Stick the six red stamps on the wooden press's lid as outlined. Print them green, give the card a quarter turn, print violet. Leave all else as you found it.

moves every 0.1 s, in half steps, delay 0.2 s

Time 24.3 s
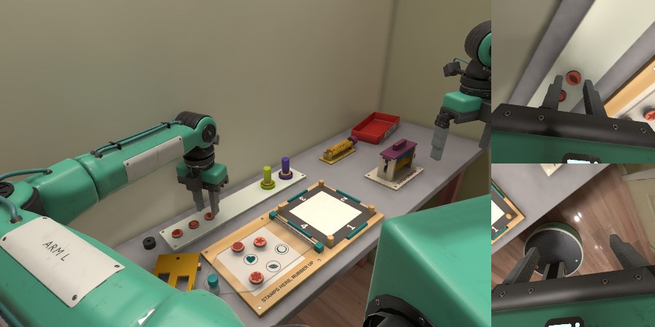C531 R606589395500600500597500525110e695549369 L469622403500600500589500454032e420562323

hold
L500512497
L500524497
L500522497
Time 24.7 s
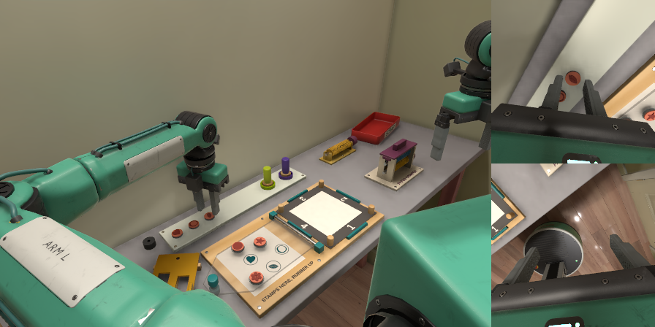C531 R606589395500600500597500525110e695549369 L470623403500600500589500455032e420562323

L500512497
hold
hold
L501498498500500500491
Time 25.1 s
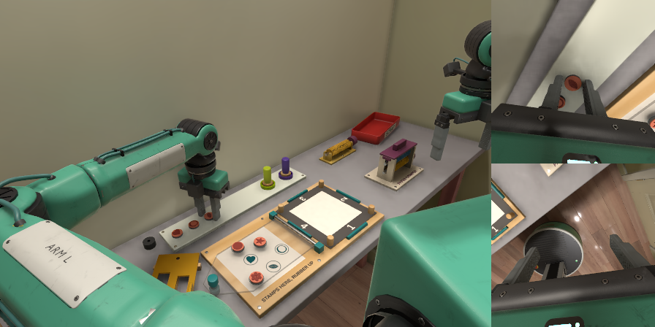C531 R606589395500600500597500525110e695549369 L470626403500600500589500455032e420564323

hold
L501498498
L501498498500502500497
Le501496506
L501498498500500500500
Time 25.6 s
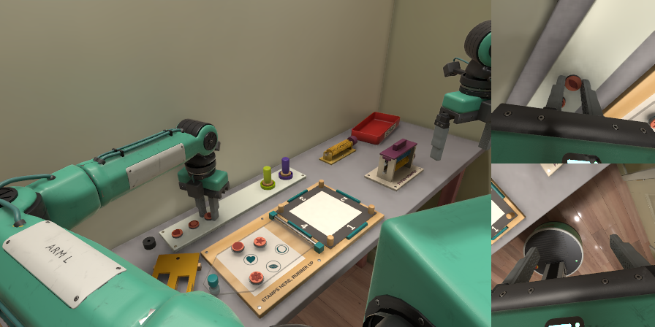C531 R606589395500600500597500525110e695549369 L469626403500600500589500455024e420564323

L500496497
L500486497500498500500
L501472496500494500500
L511460486500482500500
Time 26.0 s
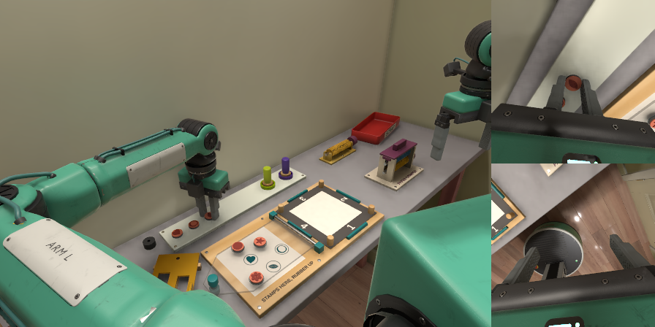C531 R606589395500600500597500525110e695549369 L470626403500600500589500454024e420562323

L522454472500468500500
L534462456500462500500e495482491
L545476442500462500500e491486485
L550490435501462498500e493490487
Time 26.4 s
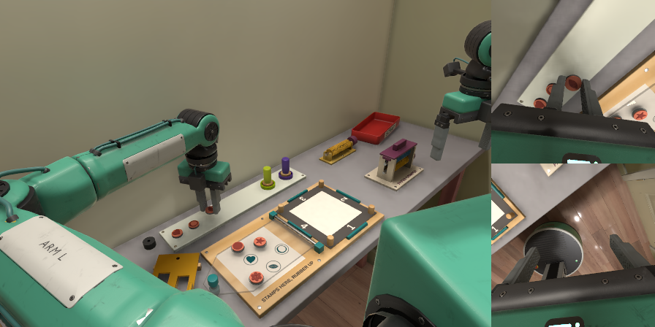C531 R606589395500600500597500525110e695549369 L472619400500600500594500466024e420560322

L552496434500462500500e493500489
L552498434500462500500e496502495
L553500435498462499500e500500500
L554498433498462499500e498494499
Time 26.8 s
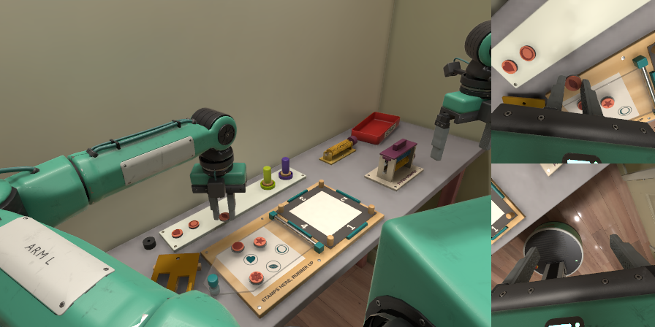C531 R606589395500600500597500525110e695549369 L484616385499600501600501498024e418558318

L553498432500462500500
L552498434500462500500
L550500435500462497500
L547506440500462497500
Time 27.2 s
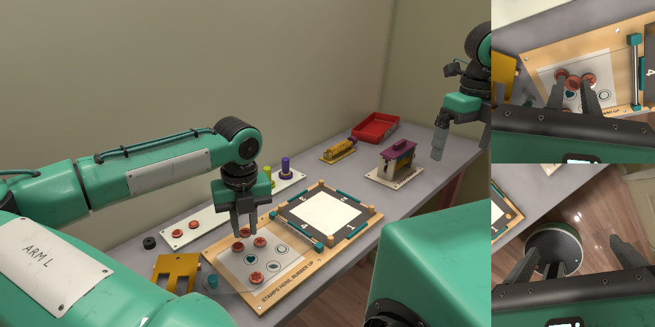C531 R606589395500600500597500525110e695550369 L495616371499600501597500526024e418557319

L539510449500462500500
L527516465500460500500
L515520481498464499500
L505514494498478499500
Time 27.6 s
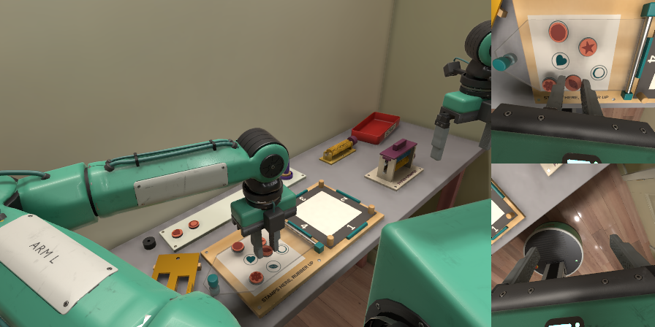C531 R606589395500600500597500525110e695550369 L504617360500600501587500549024e419557321

hold
L500500497
hold
hold
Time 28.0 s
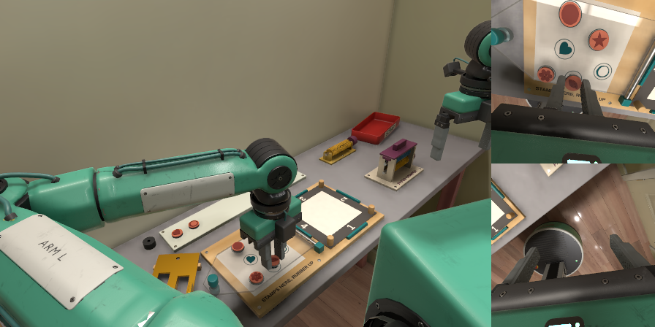C531 R606589395500600500597500525110e695550369 L506620358500600500577500564024e420559322

hold
L500506500
L500514500
L501516498
L500514497
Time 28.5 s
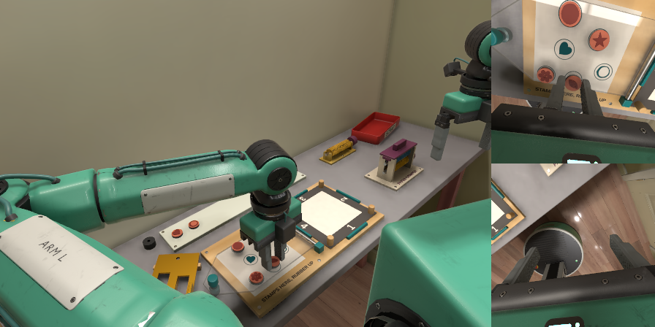C531 R606589395500600500597500525110e695550369 L506622358500600500577500563024e420560322

L500510497
hold
L498502499500498500500
L500498497500498500508
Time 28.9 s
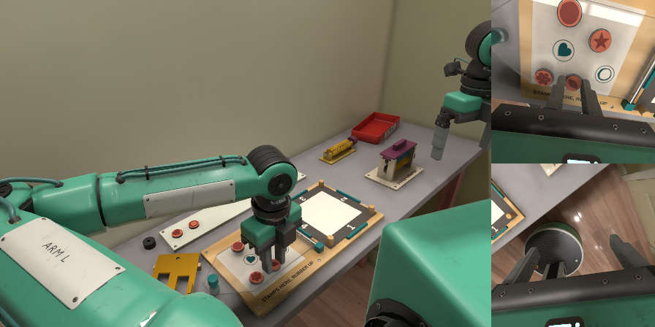C531 R607589395500600500597500525110e695550369 L506623358500600500577500563024e420561322

hold
L500494497
L498486499
L497476500
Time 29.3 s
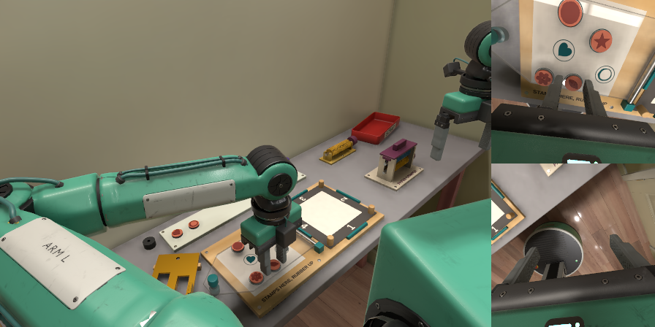C531 R606589395500600500597500525110e695550369 L506623358500600500577500564032e420561322

L488470509
L474470520500502500500
L452478539
L433488554
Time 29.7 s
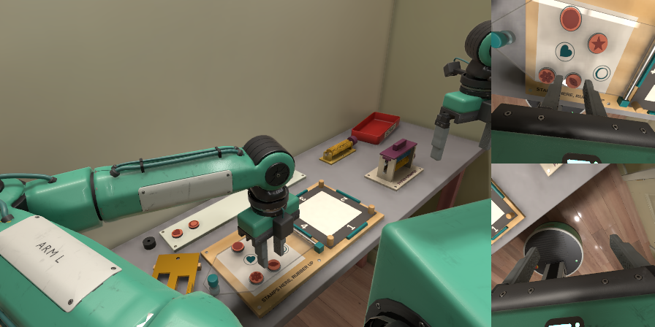C531 R606589395500600500597500525110e695550369 L503618360500600500577500564032e419559320

L423496559
L424498562500502500500e487498477
L424500562e491494483
L422498564
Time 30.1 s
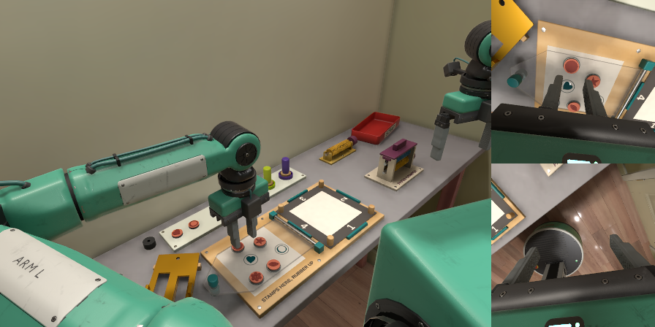C531 R606589395500600500597500525110e695550369 L488616373501600500578500563032e415559314

L424498562
L425500561502502501500
L428506560
L435512554
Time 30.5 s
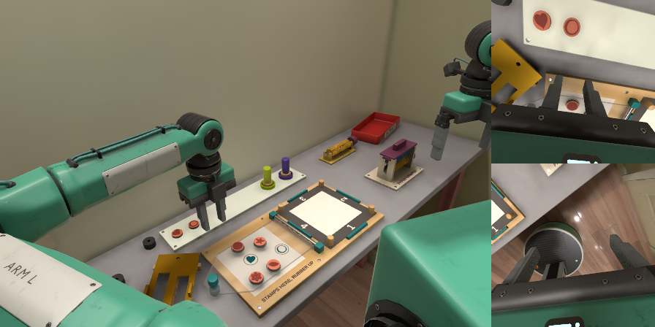C531 R606589395500600500597500525110e695550369 L473616385501600500578500563032e414559312

L456522537
L479528517502502501500
L492518504
hold
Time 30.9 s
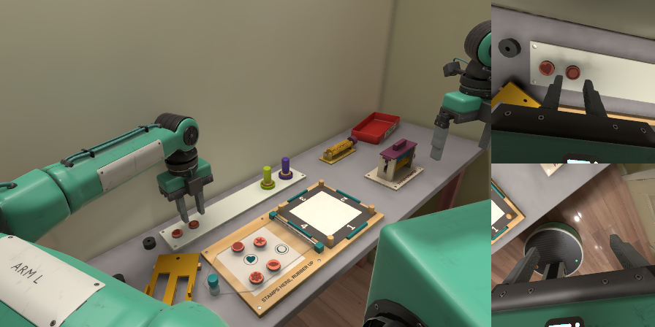C531 R606589395500600500597500525110e695550369 L461621396501600500579499561032e415562314

L501498498
hold
hold
hold
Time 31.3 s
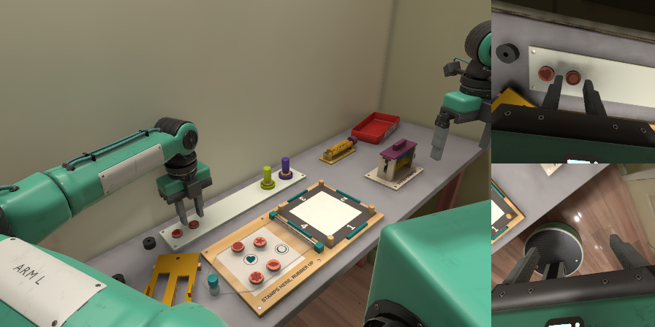C531 R606589395500600500597500525110e695550369 L461622396500600501579499561032e415562314

hold
L501498498
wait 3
L500514497e504500508
L501526496
L501524496
L500512497
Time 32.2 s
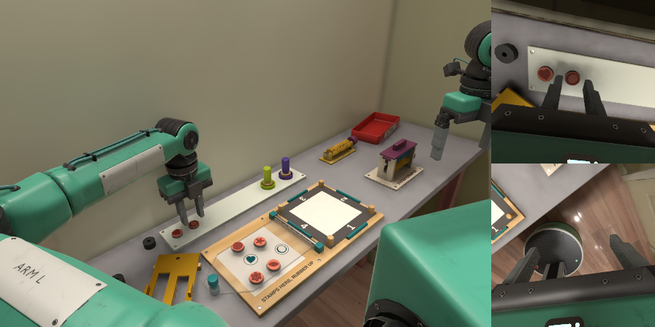C531 R606589395500600500597500525110e695549369 L461623396500600500579500561032e415562314

hold
hold
L501498498499500502491
hold
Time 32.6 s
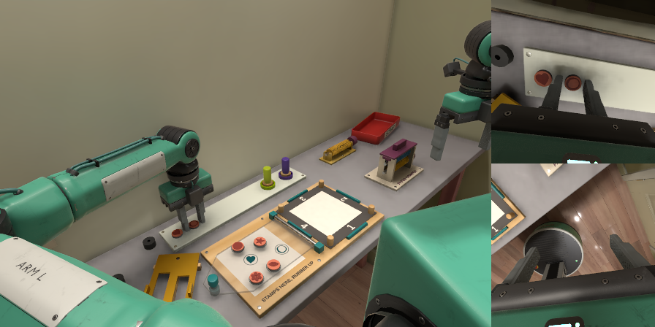C531 R606589395500600500597500525110e695549369 L461626396500600501579499561032e415563314

hold
L501500498500500500497
hold
hold
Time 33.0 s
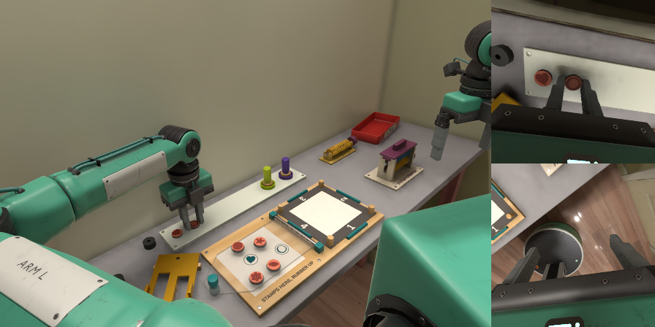C531 R606589395500600500597500525110e695549369 L461626396500600500579500561025e415563314

L500496497
L501480498
L506462495
L532452482
L559452467
L582468457
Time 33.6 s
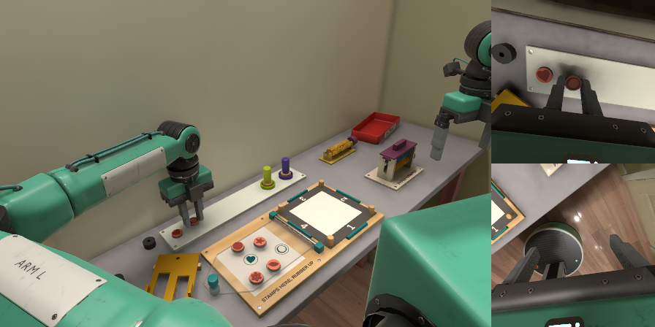C531 R606589395500600500597500525110e695549369 L462621395500600500579500561025e415561314

L590486453e509488517
L595496450501500498500
L596498448
L593498448
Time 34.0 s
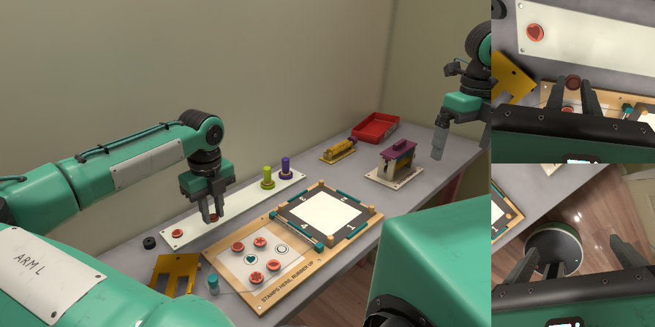C531 R606589395500600500597500525110e695549369 L480616386499600500579500561025e417558317

L592500450
L591504452e533494546
L583508455e531500545
L560516465e524508534
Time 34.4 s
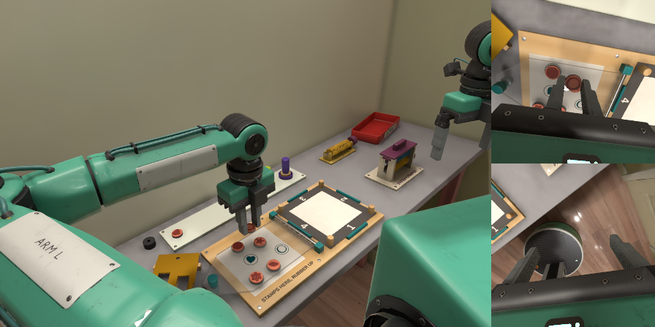C531 R606589395500600500597500525110e695549369 L500616375500600501579500561025e422558326

L533522480
L513518490
hold
hold
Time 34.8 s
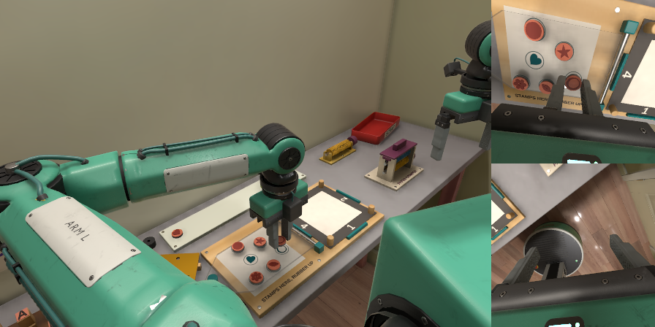C531 R607590395500600500597500525110e695549369 L511620369499600500579500561025e426559331

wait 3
L498498499
hold
hold
L500508497
L498516496
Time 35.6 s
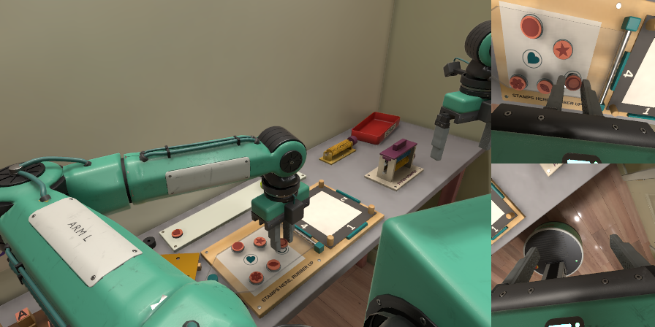C531 R606589395500600500597500525110e695549369 L511620369500600500579500561025e426559331

L498516496
L500514497
L500510497
L500508497
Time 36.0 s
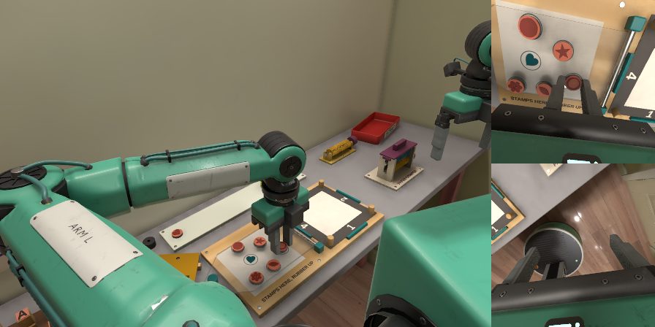C531 R606589395500600500597500525110e695549369 L511623369500600500579500561025e426561331

L500504497
L500500497500500500507
L500498497
hold
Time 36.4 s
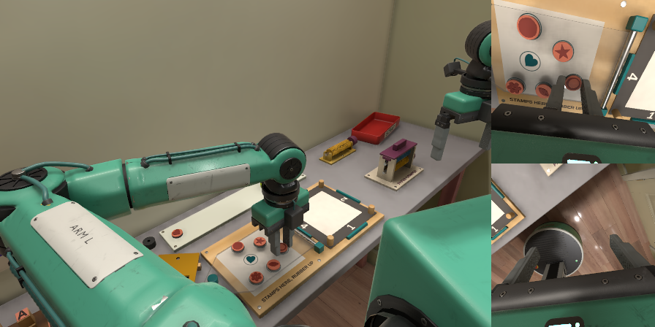C531 R606590395500600500597500525110e695549369 L511623369500600501579500561031e426561331

hold
L500496497
L501486498
L497476500500500500503
L482470504
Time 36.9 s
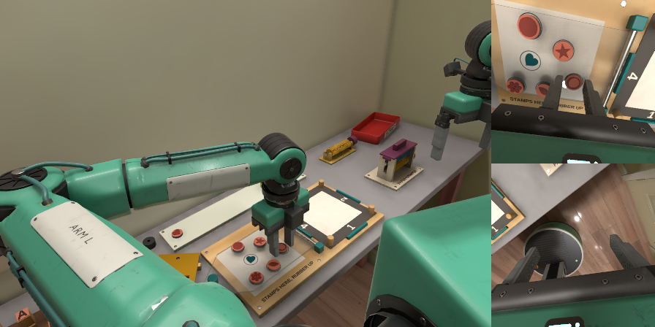C531 R606589395500600500597500525110e695549369 L511623369500600501579500561032e426561331

L464472510
L436478521
L412488528
L400496531e465500445
